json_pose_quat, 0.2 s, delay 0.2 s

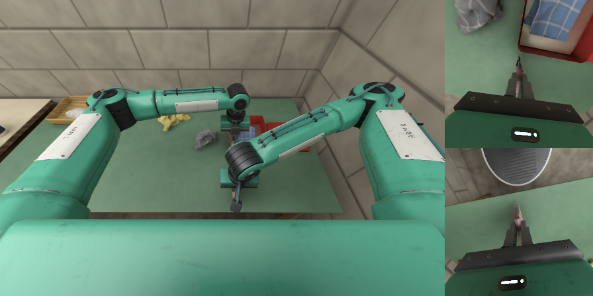R 317 -49 149, 5 0 -100, 0 100 0, 10. L 537 -48 150, -6 1 -100, 0 -100 -1, 10. Base. Head 0 54. Camera 129 0 661, 58 0 -81, 0 -100 0
{"right": {"position": [0.317, -0.049, 0.149], "rotation": [0.023, 0.002, 1.000, 0.002], "gripper": 0.010}, "left": {"position": [0.537, -0.048, 0.150], "rotation": [0.004, -1.000, -0.002, 0.031], "gripper": 0.010}, "base": [0.000, 0.000, 0.000], "head": [0.002, 0.949]}

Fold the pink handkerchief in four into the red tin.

{"right": {"position": [0.317, -0.047, 0.139], "gripper": 0.006}, "left": {"position": [0.538, -0.046, 0.140], "rotation": [0.000, -1.000, 0.002, 0.027], "gripper": 0.005}}
